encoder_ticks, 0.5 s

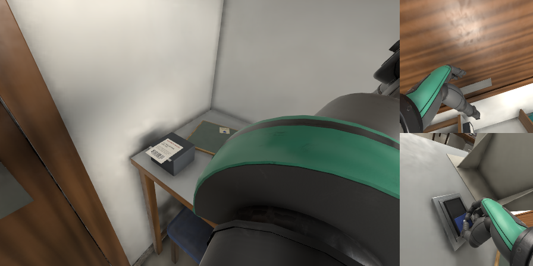R joints 45 130 -119 75 -38 82 -21, -169 -632 929, 1 0 -100, -41 91 0, 0, tips 18 36 106, 20 56 108, 6 45 64, -10 43 57, -22 41 51. L joints -31 13 30 137 122 -48 27, 346 221 1103, 21 -91 36, -98 -19 8, 96, tips 15 12 123, 21 -106 124, 4 -106 125, -13 -107 122, -28 -104 102. Torso joints 280. Base. Head -60 33. Camera 83 -77 1352, 37 -73 -58, -86 -50 8
2557,3530,693,2899,1618,2985,1805,0,18,36,106,20,56,108,6,45,64,-10,43,57,-22,41,51,1693,2191,2391,3607,3434,1506,2351,96,15,12,123,21,-106,124,4,-106,125,-13,-107,122,-28,-104,102,280,0,0,2048,1365,2423

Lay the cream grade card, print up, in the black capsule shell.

2521,3570,735,2913,1619,3020,1796,4,17,33,106,19,61,108,6,44,70,-10,40,61,-22,39,56,1693,2191,2391,3607,3434,1506,2351,96,15,12,123,21,-106,124,4,-106,125,-13,-107,122,-28,-104,102,280,0,0,2048,1367,2423
